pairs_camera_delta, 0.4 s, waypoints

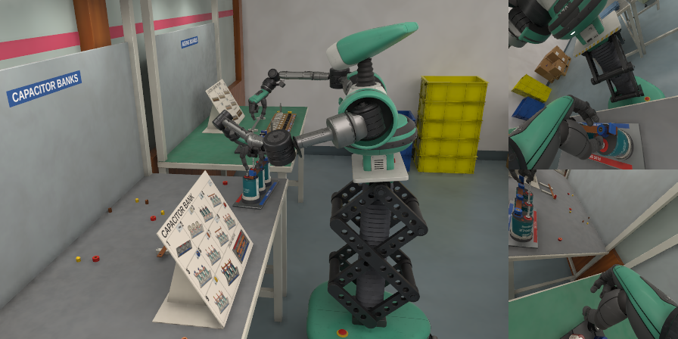R 19 -261 2262, 1 93 36, -87 19 -46, 16, tips 15 25 124, 15 69 125, 6 44 74, -10 40 66, -21 39 59. L -8 -12 1786, 3 93 36, -97 12 -23, 25, tips 15 -27 124, 23 -67 125, 6 -67 125, -10 -41 63, -22 -39 57. Base. Camera 784, -3 -93 -36

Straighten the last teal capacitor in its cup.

R: position x=+0 y=+0 z=+0 grip=+1 thumb thumb_x=+0 thumb_y=+0 thumb_z=+0 index index_x=+0 index_y=+0 index_z=+0 middle middle_x=+0 middle_y=+0 middle_z=+0 ring ring_x=+0 ring_y=+0 ring_z=-1 little little_x=+0 little_y=+0 little_z=+0 | L: position x=+3 y=-29 z=+0 rotation rx=-0.5 ry=-10.2 rz=-4.0 grip=+2 thumb thumb_x=+0 thumb_y=+1 thumb_z=+0 index index_x=+0 index_y=+0 index_z=+0 middle middle_x=+0 middle_y=+0 middle_z=+0 ring ring_x=+0 ring_y=+0 ring_z=+2 little little_x=+0 little_y=+0 little_z=+2 | base forward=+0 left=+0 turn_left=+0.0
